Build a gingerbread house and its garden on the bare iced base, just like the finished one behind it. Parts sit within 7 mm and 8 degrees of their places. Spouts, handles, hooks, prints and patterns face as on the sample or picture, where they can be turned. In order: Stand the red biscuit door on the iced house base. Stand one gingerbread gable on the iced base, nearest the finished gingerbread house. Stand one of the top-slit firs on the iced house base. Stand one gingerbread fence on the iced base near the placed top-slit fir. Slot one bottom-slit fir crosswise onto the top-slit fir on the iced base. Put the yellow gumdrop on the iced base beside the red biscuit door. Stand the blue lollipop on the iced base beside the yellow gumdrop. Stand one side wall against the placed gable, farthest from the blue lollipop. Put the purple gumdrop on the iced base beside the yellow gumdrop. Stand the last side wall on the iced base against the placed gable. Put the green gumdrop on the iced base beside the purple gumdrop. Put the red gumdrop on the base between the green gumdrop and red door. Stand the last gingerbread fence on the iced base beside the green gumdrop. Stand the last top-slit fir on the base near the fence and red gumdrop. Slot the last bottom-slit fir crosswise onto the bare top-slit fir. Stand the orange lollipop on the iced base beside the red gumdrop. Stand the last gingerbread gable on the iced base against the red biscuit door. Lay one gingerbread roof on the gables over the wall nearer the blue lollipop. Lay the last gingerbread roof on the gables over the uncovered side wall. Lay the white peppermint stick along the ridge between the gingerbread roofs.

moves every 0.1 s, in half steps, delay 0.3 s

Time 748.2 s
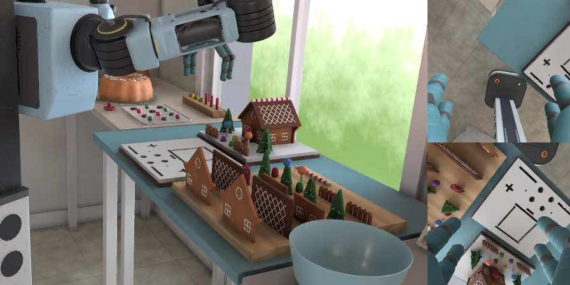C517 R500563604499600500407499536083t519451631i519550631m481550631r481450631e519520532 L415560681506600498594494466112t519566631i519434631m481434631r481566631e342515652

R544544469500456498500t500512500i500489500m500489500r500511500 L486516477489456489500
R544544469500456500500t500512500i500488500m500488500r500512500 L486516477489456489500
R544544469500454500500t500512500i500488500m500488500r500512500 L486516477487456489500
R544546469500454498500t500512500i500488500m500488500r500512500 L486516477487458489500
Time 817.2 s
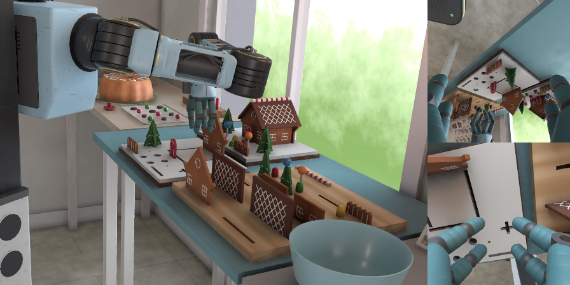C517 R499601608502600499528499404030t519477631i519523631m481523631r481477631e520551538 L403577659551585486530498595112t519566631i519434631m481434631r481566631e304535636

R601508404500512500500
R601508406500512500500
R601508406500514500500
R601506406498514500500
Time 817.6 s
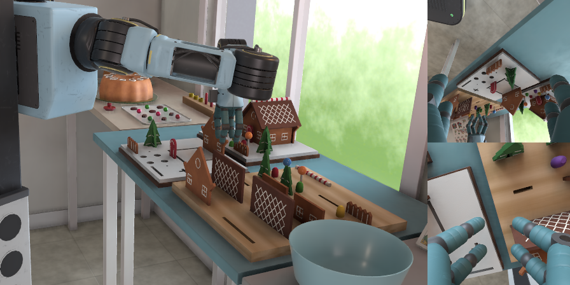C517 R517602592501600500521499402030t519477631i519523631m481523631r481477631e521548518 L403577659551585486530498595112t519566631i519434631m481434631r481566631e304535636

R601506404500514500500
R601506406500514500500
R601506404500514498500
R601508406500512498500
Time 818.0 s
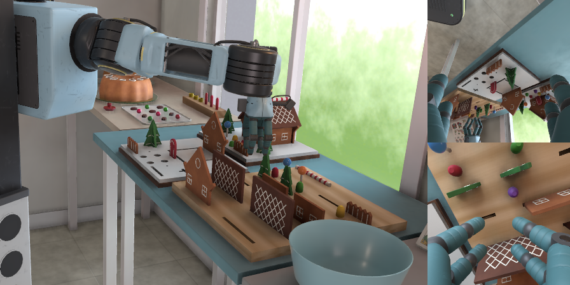C517 R534603576500600499513499401030t519477631i519523631m481523631r481477631e518543503 L403577659551585486530498595112t519566631i519434631m481434631r481566631e305535636

R599508407500512500500
R599508407500512500500
R599512407500514500500
R594528411500512498500
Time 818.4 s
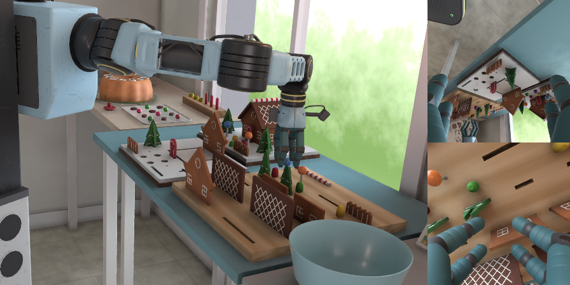C517 R552605560500600500505500400030t519477631i519523631m481523631r481477631e515540495 L403577659551585486530498595112t519566631i519434631m481434631r481566631e305535636

R584548420500510498500
R560564441
R536566467
R513550487
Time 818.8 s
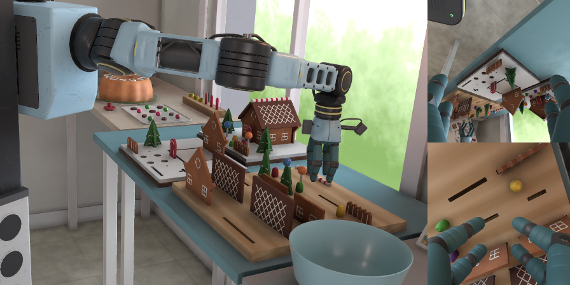C517 R569608545499600501497501400030t519477631i519523631m481523631r481477631e514539493 L403577659551585486530498595112t519566631i519434631m481434631r481566631e305535636

hold
hold
hold
hold
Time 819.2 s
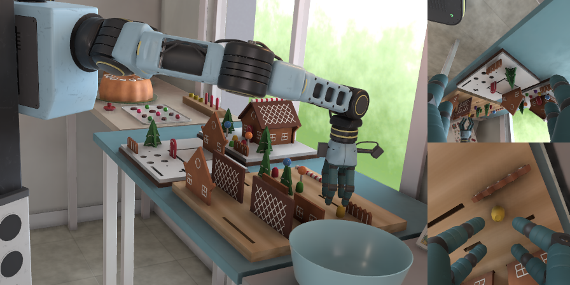C517 R576618539499600500496500400030t519477631i519523631m481523631r481477631e516542496 L403577659551585486530498595112t519566631i519434631m481434631r481566631e305535636

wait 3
R496498502
hold
R496498502
hold
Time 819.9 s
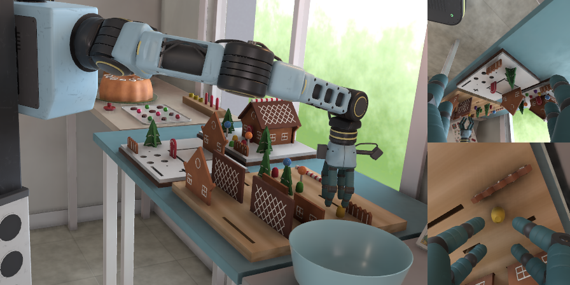C517 R576619539500600500496500400030t519477631i519523631m481523631r481477631e516542496 L403577659551585486530498595112t519566631i519434631m481434631r481566631e305535636

hold
hold
R498512498
R498526498
R498532498
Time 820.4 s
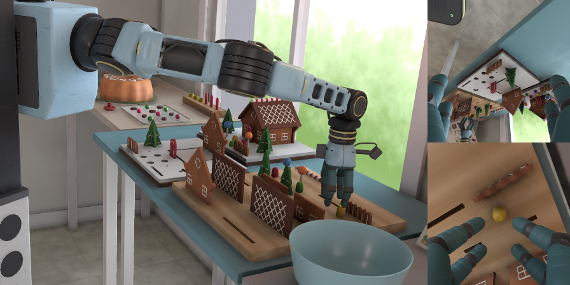C517 R576619539500600500496500400030t519477631i519523631m481523631r481477631e516542496 L403577659551585486530498595112t519566631i519434631m481434631r481566631e305535636

R498528498
R498516498
hold
hold
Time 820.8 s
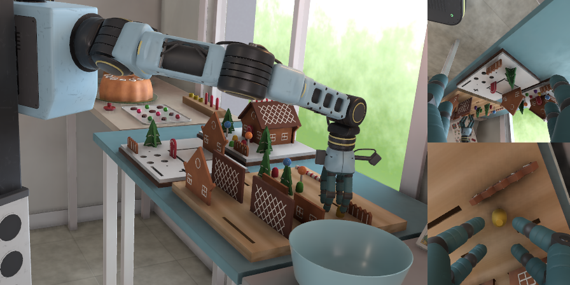C517 R576623539500600500496500400030t519477631i519523631m481523631r481477631e516543497 L403577659551585486530498595112t519566631i519434631m481434631r481566631e305535636

hold
Rt500505500i500496500m500496500r500504500
hold
Rt500505500i500496500r500504500
Rt500505500i500496500m500496500r500504500
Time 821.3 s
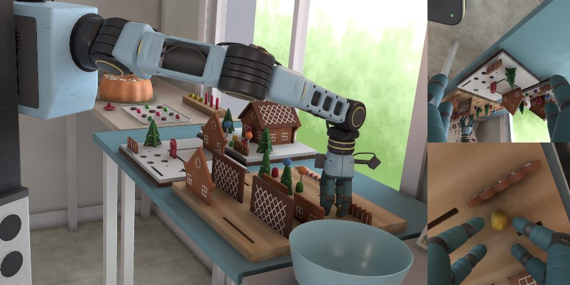C517 R576625539500600500496500400030t519477631i519523631m481523631r481477631e516544498 L403577659551585486530498595112t519566631i519434631m481434631r481566631e305535636

Rt500505500i500496500m500496500r500504500
Rt500505500i500496500m500496500r500504500
Rt500505500i500496500m500496500r500504500
Rt500501500i500501500m500496500r500504500
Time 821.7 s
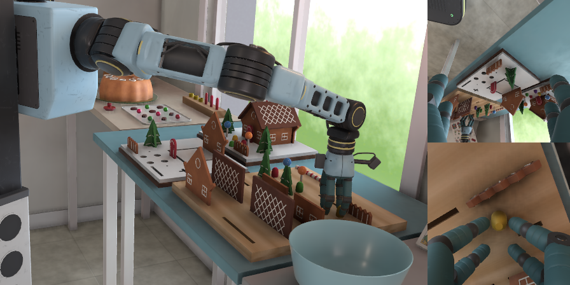C517 R576624539500600500496500400019t519483631i519518631m481518631r481482631e516544498 L403577659551585486530498595112t519566631i519434631m481434631r481566631e305535636

Rt500499500m500496500r500504500
Rm500496501r500504501
Rm500496501r500504501
Rm500496500r500504500
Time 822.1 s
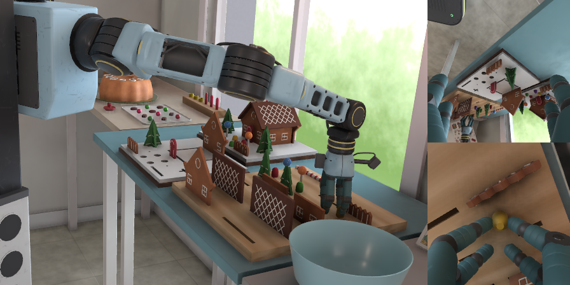C517 R576624539500600500496500400015t519486631i519518631m481514631r481486631e516544498 L403577659551585486530498595112t519566631i519434631m481434631r481566631e305535636

Rm500494500r500506500
Rm500494500r500506500
Rt500504499i500496499m500496498r500504498
Rt500505500i500496501m500497500r500503500
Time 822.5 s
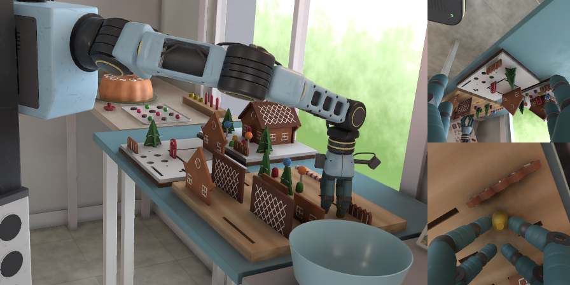C517 R576624539500600500496500400017t519485631i519518631m481510631r481491631e516544498 L403577659551585486530498595112t519566631i519434631m481434631r481566631e305535636

Rt500505500i500496500
Rt500502499i500497499m500495498r500505498
R498500498t500504497i500491496m500490495r500510495
Rt500507496i500486494m500485492r500515492
R498496498i500487495
R496472500t500508497
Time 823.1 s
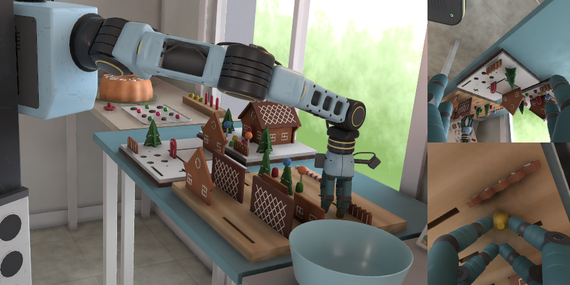C517 R576624539500600500496500400014t519487632i519517632m481507632r481493632e516544498 L403577659551585486530498595112t519566631i519434631m481434631r481566631e305535636

R492446505
R477416518500502500500
R456404531
R432416553
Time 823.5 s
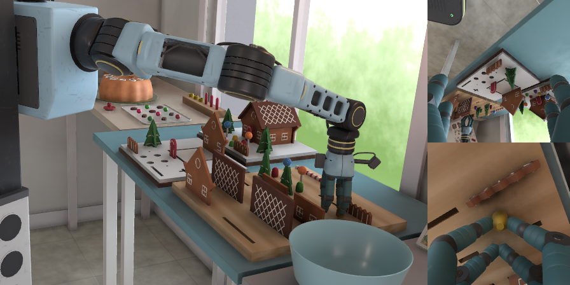C517 R576624539500600500496500400012t519488631i519516631m481506631r481495631e516544497 L403577659551585486530498595112t519566631i519434631m481434631r481566631e305535636

R411440571
R398466582
R392480586
R392490586
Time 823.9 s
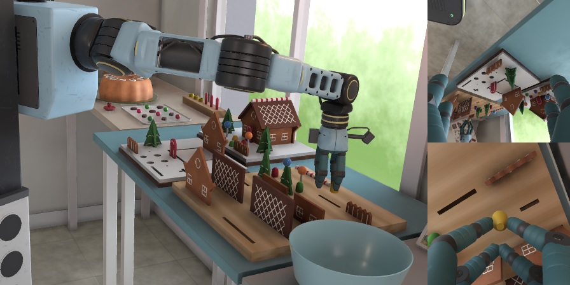C517 R570609544500600500495500400012t519488631i519516631m481506631r481495631e514539493 L403577659551585486530498595112t519566631i519434631m481434631r481566631e305535636

R390492586
R390492586
R390492586
R390492588
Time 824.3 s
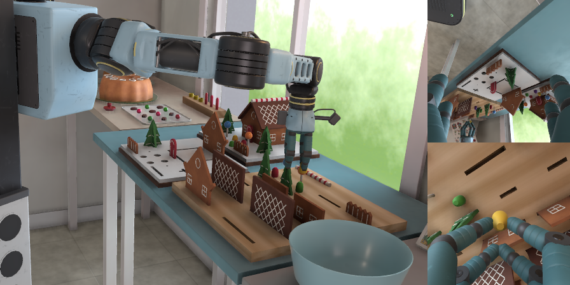C517 R552605558501600500495500400012t519488631i519516631m481506631r481495631e514538492 L403577659551585486530498595112t519566631i519434631m481434631r481566631e305535636

R390492586e525524564
R390492586
R392492586
R392492586
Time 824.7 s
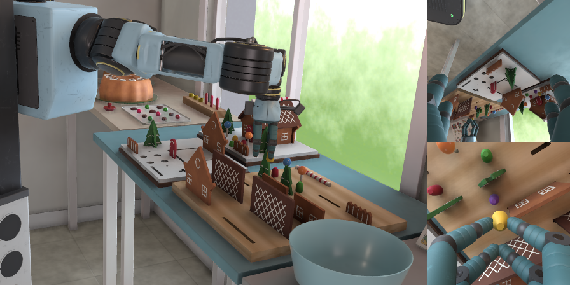C517 R534603573500600500495500400012t519488631i519516631m481506631r481495631e517542499 L403577659551585486530498595112t519566631i519434631m481434631r481566631e305535636

R392492586
R392492584
R392492584
R392492584e491520619
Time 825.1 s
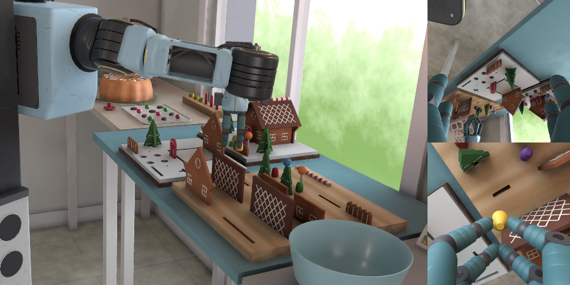C517 R515602588500600500495500400012t519488631i519516631m481506631r481495631e520547512 L403577659551585486530498595112t519566631i519434631m481434631r481566631e305535636

R392492586
R394492584
R394494584
R394494584
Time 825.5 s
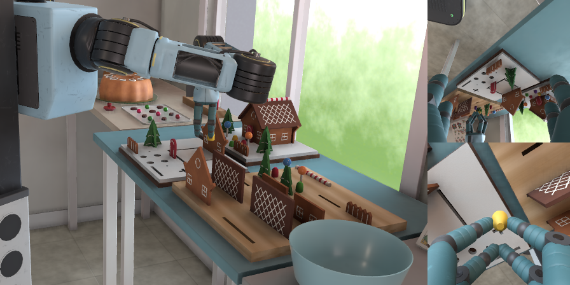C517 R497601603500600499495499400012t519488631i519516631m481506631r481495631e521552531 L403577659551585486530498595112t519566631i519434631m481434631r481566631e305535636

R394502582
R399524578
R411552569
R437586549
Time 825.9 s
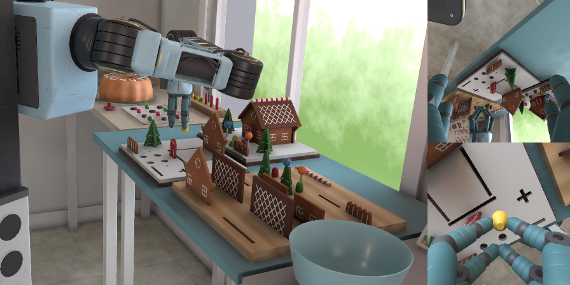C517 R479600618500600499495499400012t519488631i519516631m481506631r481495631e515554552 L403577659551585486530498595112t519566631i519434631m481434631r481566631e305535636

R462604529
R485600511
R496580502
R502548498
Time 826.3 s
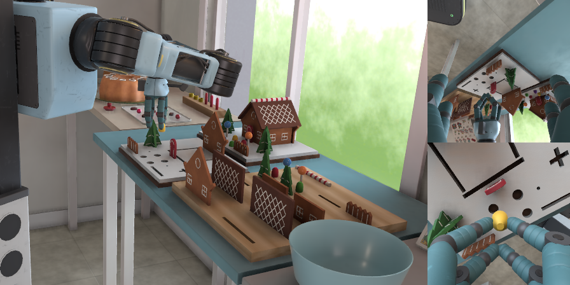C517 R463607631500600499495499400012t519488631i519516631m481506631r481495631e505557567 L403577659551585486530498595112t519566631i519434631m481434631r481566631e304535636

hold
hold
hold
R502500496
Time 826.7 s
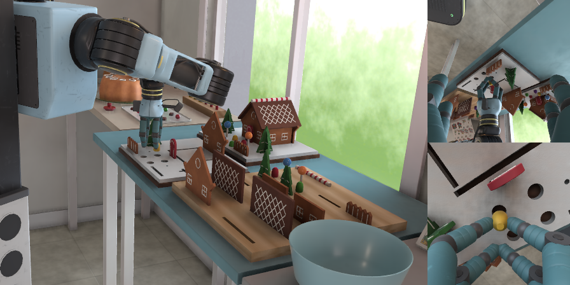C517 R460622633500600499495499400012t519488631i519516631m481506631r481495631e501563568 L403577659551585486530498595112t519566631i519434631m481434631r481566631e304535636

hold
hold
R502500496
R504500494
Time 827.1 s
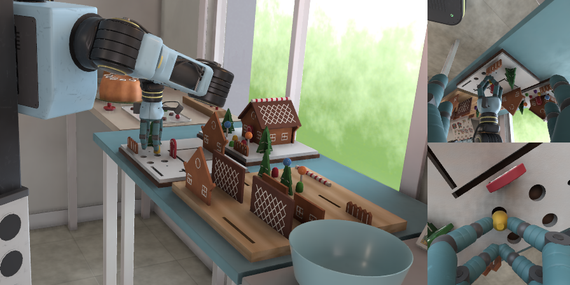C517 R461623633500600500495500400012t519488631i519516631m481506631r481495631e501564568 L403577659551585486530498595112t519566631i519434631m481434631r481566631e304535636

hold
hold
hold
hold
R500500500
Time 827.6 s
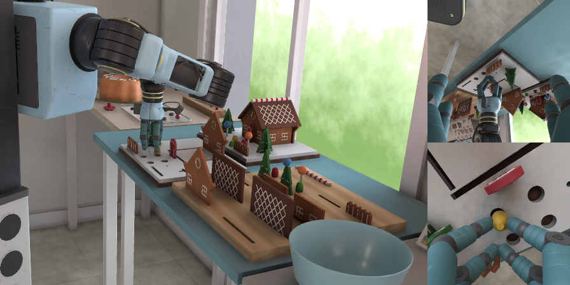C517 R461623632500600500495500400012t519488631i519516631m481506631r481495631e502564567 L403577659551585486530498595112t519566631i519434631m481434631r481566631e304535636

hold
R500502500500498498500
R500502500
R500504500
R500508500
